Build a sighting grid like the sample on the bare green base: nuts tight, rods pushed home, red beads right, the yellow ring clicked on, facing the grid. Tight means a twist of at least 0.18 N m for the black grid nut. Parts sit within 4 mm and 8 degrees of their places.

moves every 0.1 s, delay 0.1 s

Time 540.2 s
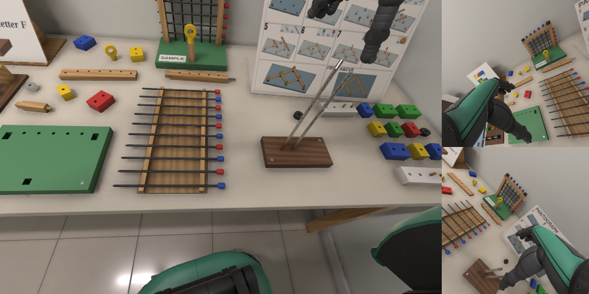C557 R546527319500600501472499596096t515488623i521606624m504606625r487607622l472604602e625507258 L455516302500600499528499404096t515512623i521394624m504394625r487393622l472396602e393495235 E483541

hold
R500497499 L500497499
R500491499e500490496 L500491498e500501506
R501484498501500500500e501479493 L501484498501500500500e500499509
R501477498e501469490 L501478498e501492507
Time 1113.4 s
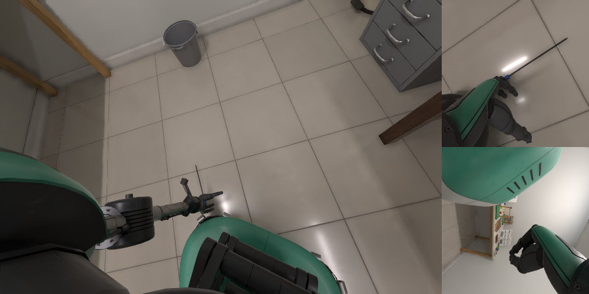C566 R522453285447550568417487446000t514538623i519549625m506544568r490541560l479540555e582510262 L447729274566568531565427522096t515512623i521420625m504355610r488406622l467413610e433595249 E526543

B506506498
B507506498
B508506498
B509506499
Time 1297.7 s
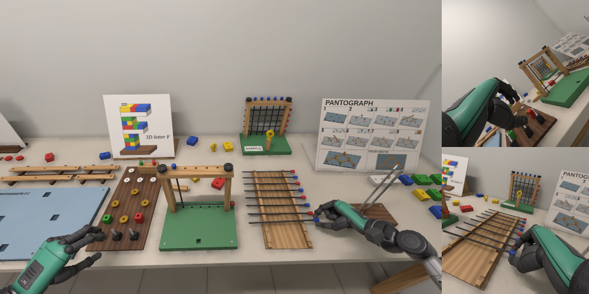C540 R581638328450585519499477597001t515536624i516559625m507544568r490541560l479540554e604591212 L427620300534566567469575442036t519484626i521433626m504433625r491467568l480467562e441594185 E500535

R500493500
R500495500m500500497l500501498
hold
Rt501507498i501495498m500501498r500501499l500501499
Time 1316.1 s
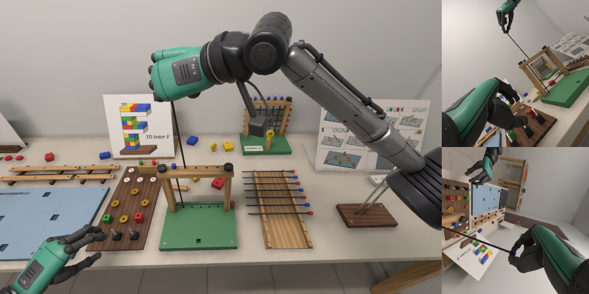C540 R478539342465550579409501459001t515536624i516559625m506545563r490543556l478542551e584556294 L427620300534566567469575442036t519484626i521433626m504433625r491467568l480467562e441594185 E500535

R501509498501500500500
R503519496502500501500
R504532495502500502500
R504541496
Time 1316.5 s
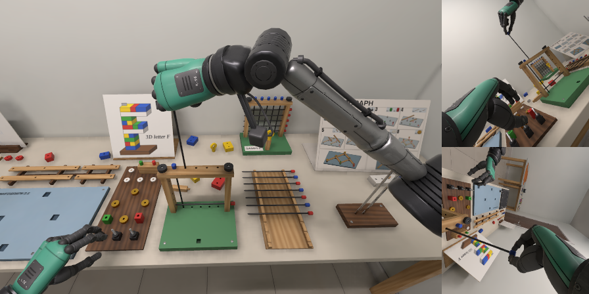C540 R479544341464548580409501459001t515536624i516559625m506545563r490543556l478542551e586558293 L427620300534566567469575442036t519484626i521433626m504433625r491467568l480467562e441594185 E500535

R503548498501500501500
R501551499
R500552499
R500550499
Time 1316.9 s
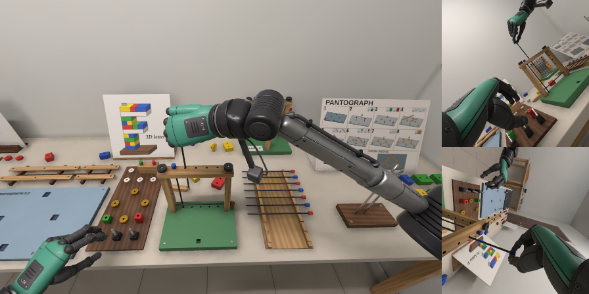C540 R479564340464547581409500459001t515536624i516559625m506545563r490543556l478542551e590568286 L427620300534566567469575442036t519484626i521433626m504433625r491467568l480467562e441594185 E500535

R500543500
R500533500
R500521499
R500512500
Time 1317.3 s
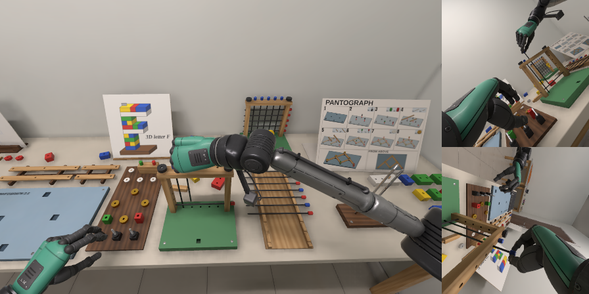C540 R479581340464547581409500459001t515536624i516559625m506545563r490543556l478542551e592575280 L427620300534566567469575442036t519484626i521433626m504433625r491467568l480467562e441594185 E500535

R500506500
R500503500
hold
hold
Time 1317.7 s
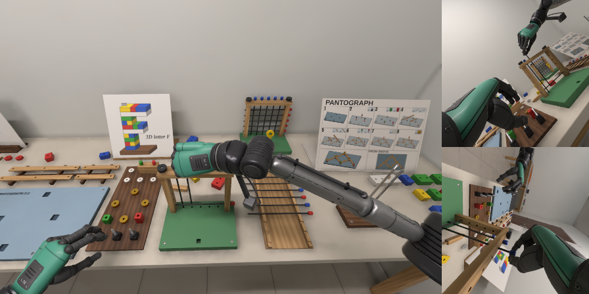C540 R479583340464547581409500459001t515536624i516559625m506545563r490543556l478542551e592577279 L427620300534566567469575442036t519484626i521433626m504433625r491467568l480467562e441594185 E500535

R500500500
hold
hold
R500500500499500500500
R500501500
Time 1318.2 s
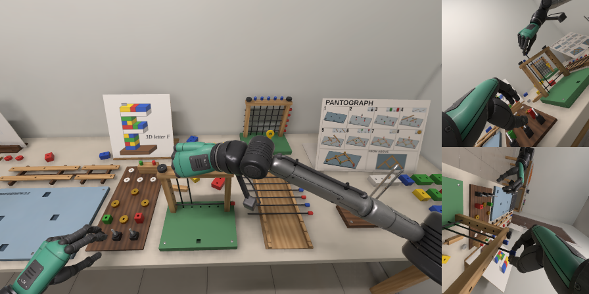C540 R479583340464547581409500459001t515536624i516559625m506545563r490543556l478542551e592577279 L427620300534566567469575442036t519484626i521433626m504433625r491467568l480467562e441594185 E500535

R500502500499500500500
R500503500
R500502500
R500502500
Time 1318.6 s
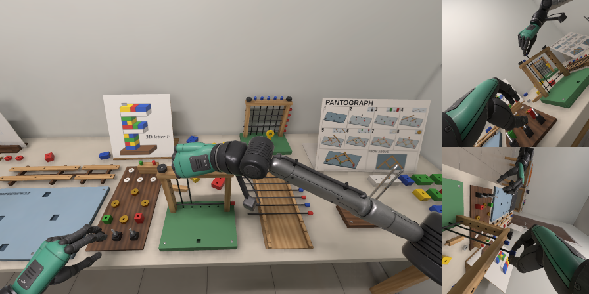C540 R479584340464548580409500459001t515536624i516559625m506545563r490543556l478542551e592577279 L427620300534566567469575442036t519484626i521433626m504433625r491467568l480467562e441594185 E500535

hold
hold
hold
R500502500
R500504500499500501500
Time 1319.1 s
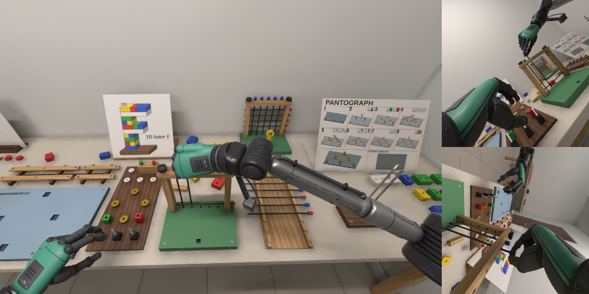C540 R479585340464548580409500459001t515536624i516559625m506545563r490543556l478542551e592577279 L427620300534566567469575442036t519484626i521433626m504433625r491467568l480467562e441594185 E500535

R500506500
R501505500
R501504500
R500504500
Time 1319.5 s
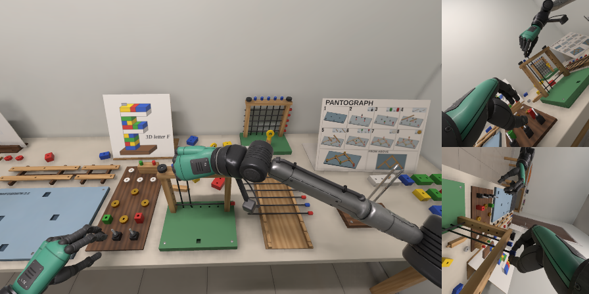C540 R479587340463548580409498459001t515536624i516559625m506545563r490543556l478542551e593578278 L427620300534566567469575442036t519484626i521433626m504433625r491467568l480467562e441594185 E500535

R500503500
R500502500
R500501500
hold
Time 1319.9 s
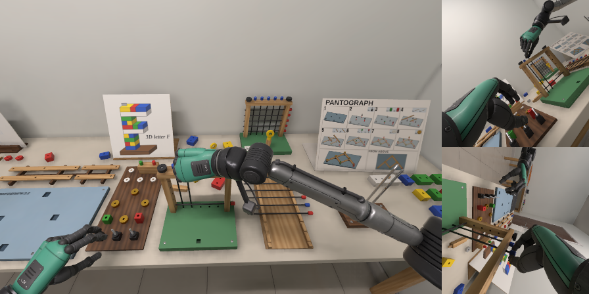C540 R479588340464548580409498459001t515536624i516559625m506545563r490543556l478542551e593578278 L427620300534566567469575442036t519484626i521433626m504433625r491467568l480467562e441594185 E500535

hold
hold
R500503500
R500506500
R500507500500500499500
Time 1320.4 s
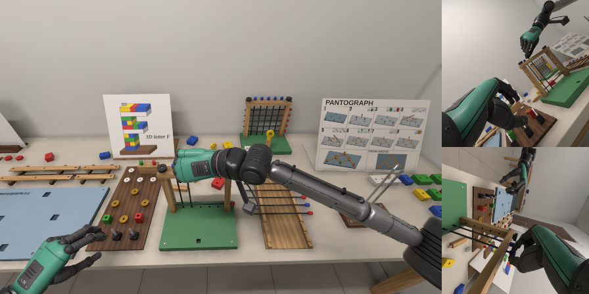C540 R479589340464548580409498459001t515536624i516559625m506545563r490543556l478542551e593578278 L427620300534566567469575442036t519484626i521433626m504433625r491467568l480467562e441594185 E500535

R500505499
R500503499
hold
hold
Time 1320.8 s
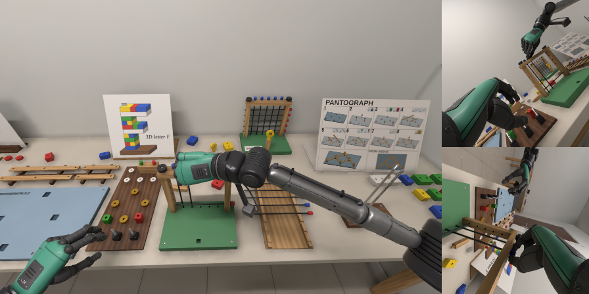C540 R479591340464548580409499459001t515536624i516559625m506545563r490543556l478542551e592579277 L427620300534566567469575442036t519484626i521433626m504433625r491467568l480467562e441594185 E500535

Rt501506498i501494498
R501500499t501500500i500499500
Rt500499500i500501500
R501499497t501499500i500502500
R505494490t500498500i500502500
R509488483499501501500t501498500i500502500
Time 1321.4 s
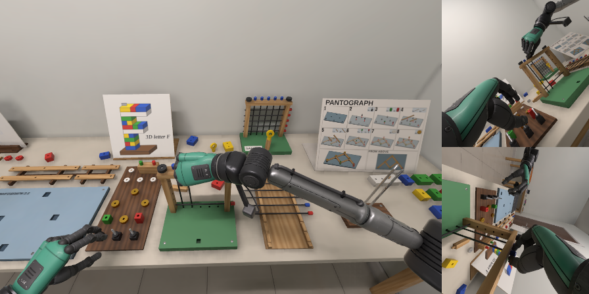C540 R480591340464549580409499459003t515534624i516561625m506545563r490543556l478542551e593579277 L427620300534566567469575442036t519484626i521433626m504433625r491467568l480467562e441594185 E500535

R514486484496504504500t500496500m500500502r500499502l500499501
R517488490492508507500m500498504r500498504l500498504
R518491496489511509500m500499508r500497505l501497504
R517493499488512509500m500500505r500498506l501498505
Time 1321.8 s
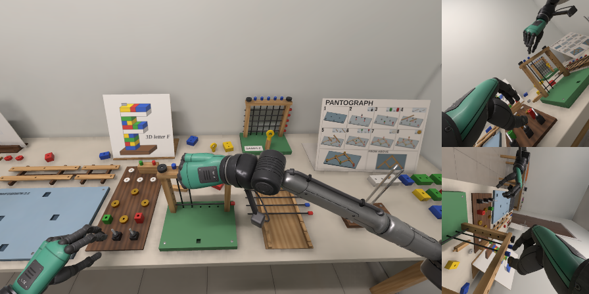C540 R485586334466551579407492464007t515531624i516563625m506545565r490542557l478541552e598579273 L427620300534566567469575442036t519484626i521433626m504433625r491467568l480467562e441594185 E500535

R517494501488512509500t500499500i499501500m500500503r500500504l501500503
R517494501488512510500m500500502r500500504l500500503
R517494501488512510500m500500502l500500503
R517494501488511510500m500500502r500500502l500500502
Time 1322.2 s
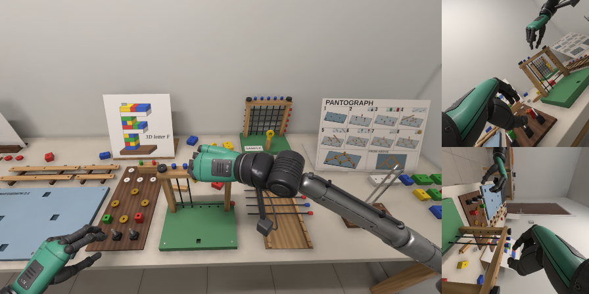C540 R492584334471560574405475483009t515530624i515564625m506544570r490541563l479539557e601582266 L427620300534566567469575442036t519484626i521433626m504433625r491467568l480467562e441594185 E500535

R518494502488512509500m500500502r500500502l501500502
R518495502488512509500m500500502
R519497501488512509500m500500502
R521499501489512509500
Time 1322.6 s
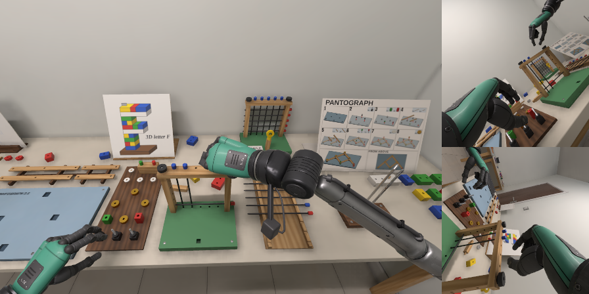C540 R500582334474569568408461505009t515530624i515564625m507543572r490540566l479539560e603584261 L427620300534566567469575442036t519484626i521433626m504433625r491467568l480467562e441594185 E500535

R523501501489512509500
R524503502488512510500
R525505502488512510500
R527507502488512509500
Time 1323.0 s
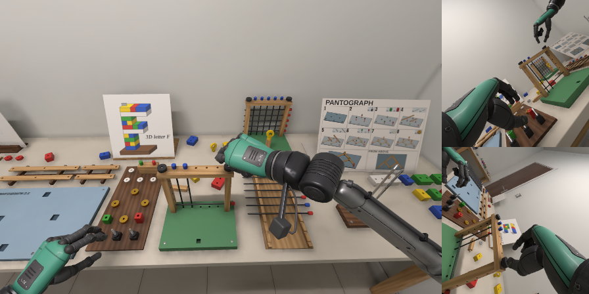C540 R509583334474576560417451527009t515530624i515564625m507543574r490540566l479539560e606586254 L427620300534566567469575442036t519484626i521433626m504433625r491467568l480467562e441594185 E500535

R529510501488512509500
R530513501488512509500
R533516501488512509500
R535519502488512509500
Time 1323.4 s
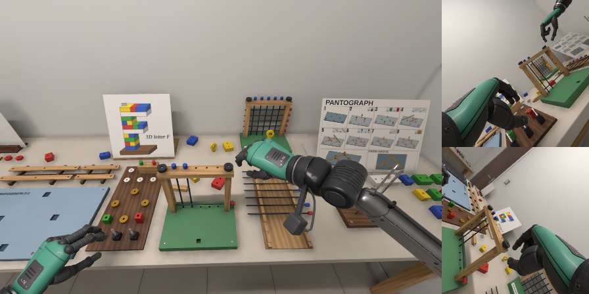C540 R520587334473582550430447549009t515530624i515564625m507543574r490540566l479539560e610585245 L427620300534566567469575442036t519484626i521433626m504433625r491467568l480467562e441594185 E500535

R538523502488512510500
R540527502488512510500e511491472
R542529501488512509500e510490474
R542530501488511509500e509489477
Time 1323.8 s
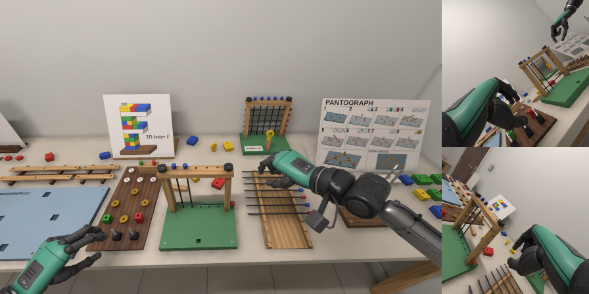C540 R536596335468586541448448568009t515530624i515564625m507543574r490540566l479539560e616582233 L427620300534566567469575442036t519484626i521433626m504433625r491467568l480467562e441594185 E500535

R543531501488512509500e508488481
R544531502488512509500e508487484
R543531502488512509500
R543531502488512509500
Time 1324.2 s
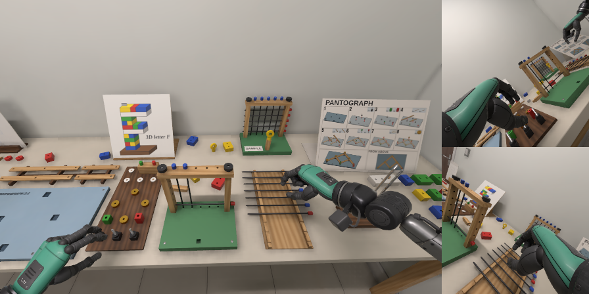C540 R553609335463587532467456583009t515530624i515564625m507543574r490540566l479539560e619577225 L427620300534566567469575442036t519484626i521433626m504433625r491467568l480467562e441594185 E500535

R543532501488512509500
R543532501488512509500
R540533501489511508500
R535534501490509507500
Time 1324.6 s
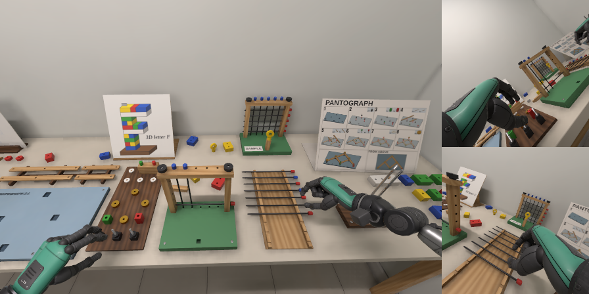C540 R570622335455586524487468594009t515530624i515564625m507543574r490540566l479539560e622572223 L427620300534566567469575442036t519484626i521433626m504433625r491467568l480467562e441595185 E500535

R523531500494506505500
R510525500497503502500
R503516500
R501508500
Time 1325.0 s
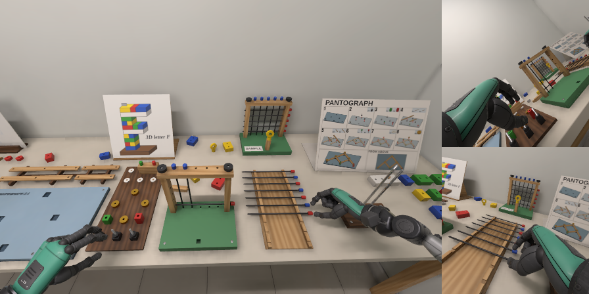C540 R580635335451585520498476597009t515530624i515564625m507543574r490540566l479539560e619576223 L427620300534566567469575442036t519484626i521433626m504433625r491467568l480467562e441594185 E500535

R501503500500500500500
hold
hold
hold
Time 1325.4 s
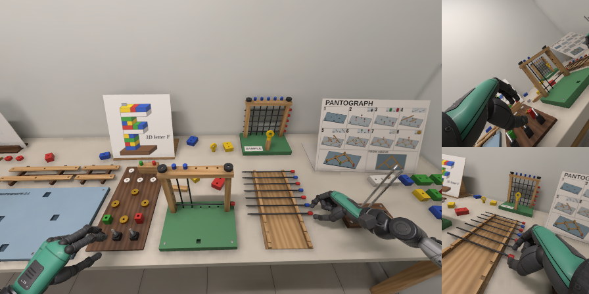C540 R581637335450585519498477597009t515530624i515564625m507543574r490540566l479539560e618578223 L427620300534566567469575442036t519484626i521433626m504433625r491467568l480467562e441594185 E500535

hold
R499504501500501500500
R498508501
R498510502
R499509502
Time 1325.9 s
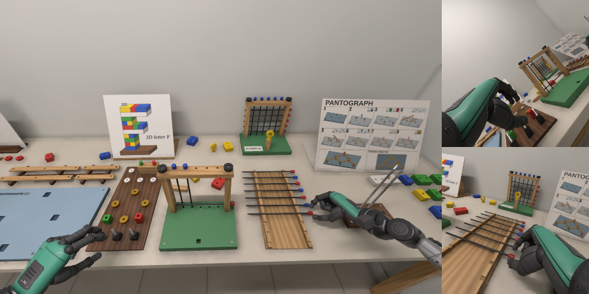C540 R580638335451585520499477597009t515530624i515564625m507543574r490540566l479539560e618579223 L427620300534566567469575442036t519484626i521433626m504433625r491467568l480467562e441594185 E500535

R500508502
R500508501
R500506501
hold
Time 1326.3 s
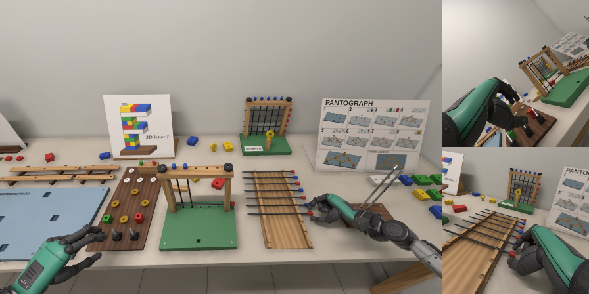C540 R580642336451585520499477597009t515530624i515564625m507543574r490540566l479539560e616582224 L427620300534566567469575442036t519484626i521433626m504433625r491467568l480467562e441594185 E500535

hold
R500500500
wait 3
Rt500504500i501495500
hold
Rt500504500i501495500
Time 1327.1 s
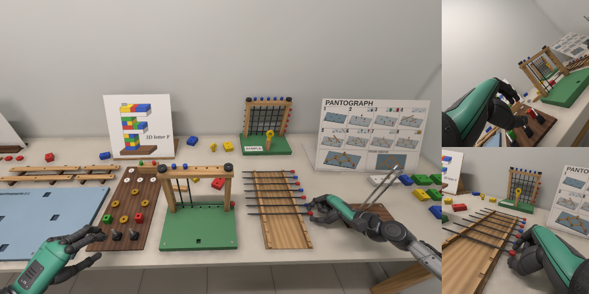C540 R580643336451585520499477597008t515530624i515564625m507543574r490540566l479539560e615582224 L427620300534566567469575442036t519484626i521433626m504433625r491467568l480467562e441594185 E500535

Rt500504500i500495500
Rt500504500i500495500
Rt500501499i500497499
Rt500506498i501493497m500500499r500500498l500500499
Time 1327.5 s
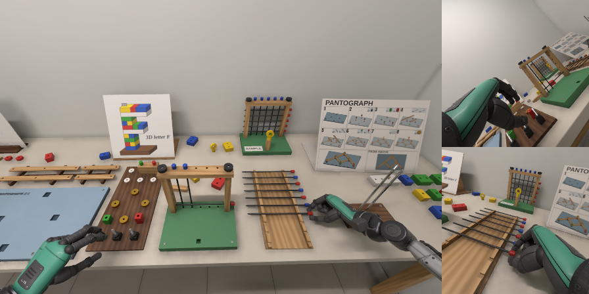C540 R580643336451585520499477597002t515534625i516559626m507544574r490540566l479539560e615582224 L427620300534566567469575442036t519484626i521433626m504433625r491467568l480467562e441594185 E500535

Rt501511496i502489495m500500497r500500497l500500497
R500498500t501513496i502489496
R500495500m500500497r500500497
R500490500m500500497r500500497l501501497
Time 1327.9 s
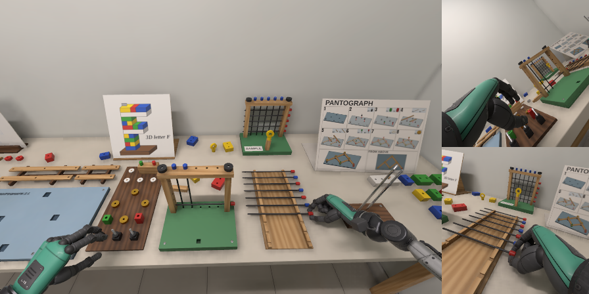C540 R580643336451585520499477597001t515534624i516557625m507544571r490540564l479539557e615582224 L427620300534566567469575442036t519484626i521433626m504433625r491467568l480467562e441594185 E500535

R500487500i502489496m500500497
R500485500m500500497r500500497
R500487500m500500497r500500497l500500498
R500489500
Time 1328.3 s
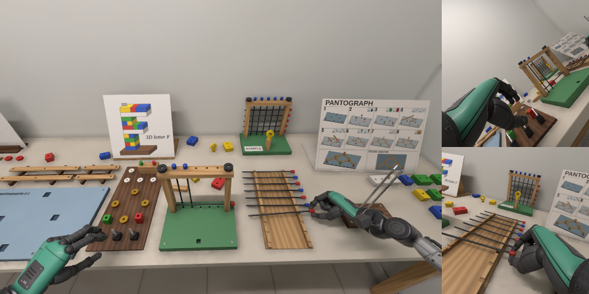C540 R580638336451585520499477597001t515535624i516557625m507544568r490540561l479540555e617579224 L427620300534566567469575442036t519484626i521433626m504433625r491467568l480467562e441594185 E500535

R500492500t502512496m500500497r500501497l500500498
R500495500
R500497500
Rm500501498r499501499l500501499
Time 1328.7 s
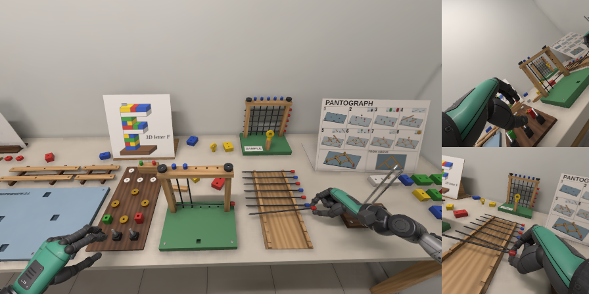C540 R580635336451585520499477597001t515535624i516557625m507544565r490541557l479540552e619577224 L427620300534566567469575442036t519484626i521433626m504433625r491467568l480467562e441594185 E500535

hold
hold
Rr500501499l500501499
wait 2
R495493505500501502500
R489487509500502503500
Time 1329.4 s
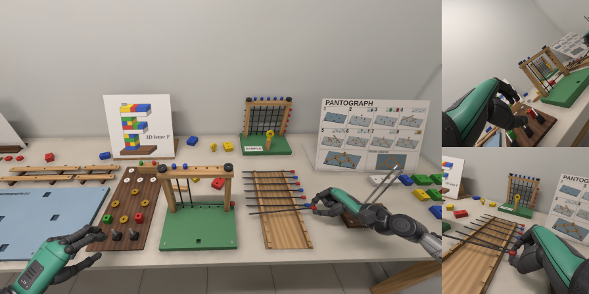C540 R580634336451585520499477597001t515535624i516557625m507545563r490542556l478542551e619577224 L427620300534566567469575442036t519484626i521433626m504433625r491467568l480467562e441594185 E500535

R482482512500503504500
R479483512500503503500
R480488508500502502500
R484495503500501501500t503512496r500501500
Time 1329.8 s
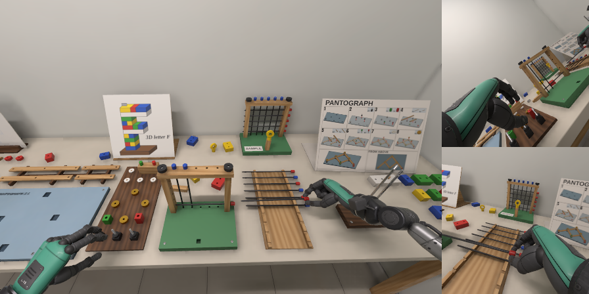C540 R573628341447582522504477597001t515535624i516557625m507545563r490542556l478542551e619577227 L427620300534566567469575442036t519484626i521433626m504433625r491467568l480467562e441594185 E500535

R489498500
R493499500
R496499500
hold
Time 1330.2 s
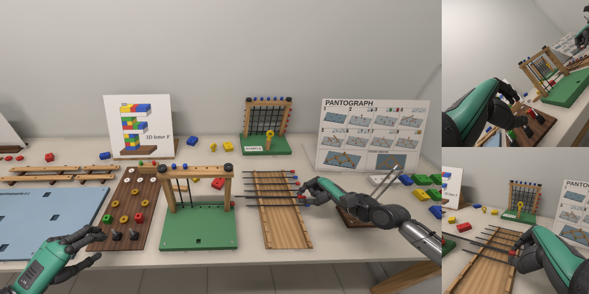C540 R569627342447582522505477597001t515535624i516557625m507545563r490543556l478542551e617580227 L427620300534566567469575442036t519484626i521433626m504433625r491467568l480467562e441594185 E500535

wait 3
R499500499
R498500498
R497500497
R497500497
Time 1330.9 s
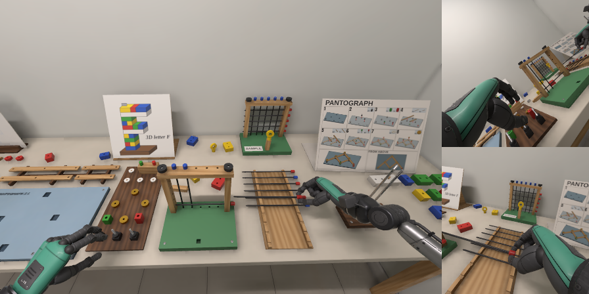C540 R568627341447582522505477597001t515535624i516557625m507545563r490543556l478542551e617580227 L427620300534566567469575442036t519484626i521433626m504433625r491467568l480467562e441594185 E500535

R498500498
R498500498
hold
hold
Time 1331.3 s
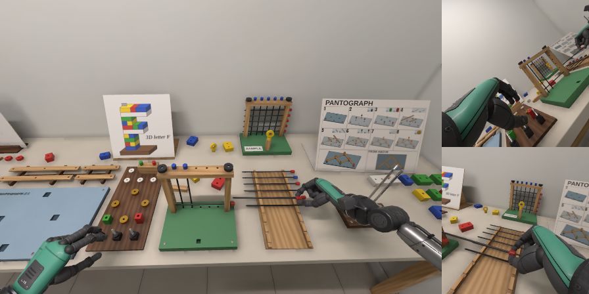C540 R567627340447582522505477597001t515535624i516557625m507545563r490543556l478542551e616581226 L427620300534566567469575442036t519484626i521433626m504433625r491467568l480467562e441594185 E500535

hold
R499500500
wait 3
R499500501
hold
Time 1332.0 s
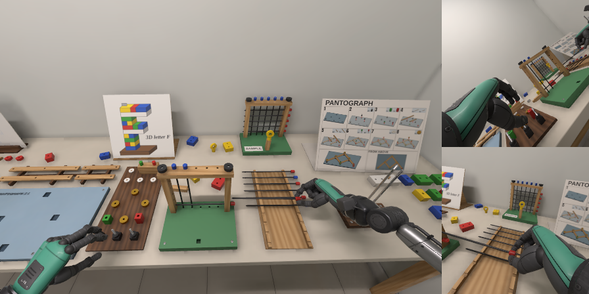C540 R567627340447582522505477597001t515535624i516557625m507545563r490543556l478542551e616581226 L427620300534566567469575442036t519484626i521433626m504433625r491467568l480467562e441594185 E500535

R498501501
R498500500
R497500500
R496500500
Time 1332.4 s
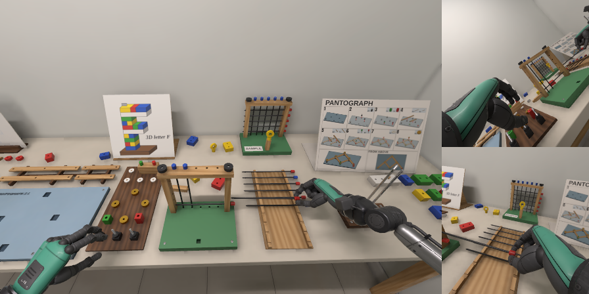C540 R566627340447582522505477597001t515535624i516557625m507545563r490543556l478542551e616582226 L427620300534566567469575442036t519484626i521433626m504433625r491467568l480467562e441594185 E500535

R496500500
R497500500
hold
hold
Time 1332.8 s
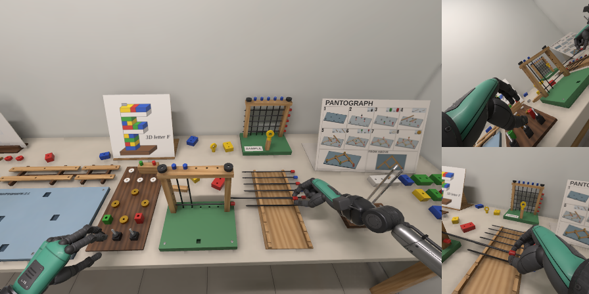C540 R565627340447582522505477597001t515535624i516557625m507545563r490543556l478542551e615583226 L427620300534566567469575442036t519484626i521433626m504433625r491467568l480467562e441594185 E500535

hold
hold
hold
R492499501
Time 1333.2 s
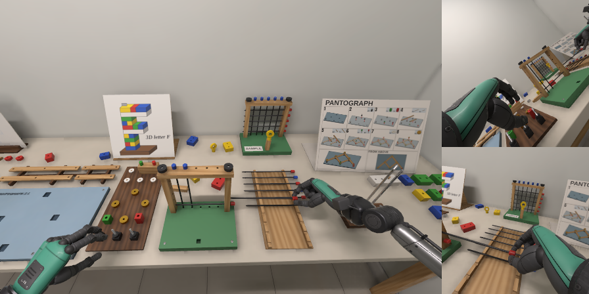C540 R565628340447582522505477597001t515535624i516557625m507545563r490543556l478542551e615583226 L427620300534566567469575442036t519484626i521433626m504433625r491467568l480467562e441594185 E500535

R482498503501499499500
R470498504501498499500
R462498503500498499500
R455498501
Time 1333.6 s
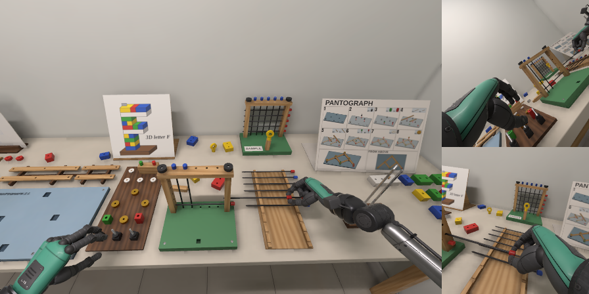C540 R558627341447582522503476597001t515535624i516557625m507545563r490543556l478542551e611587228 L427620300534566567469575442036t519484626i521433626m504433625r491467568l480467562e441594185 E500535

R453498500
R452499499
R454500498
R461499499
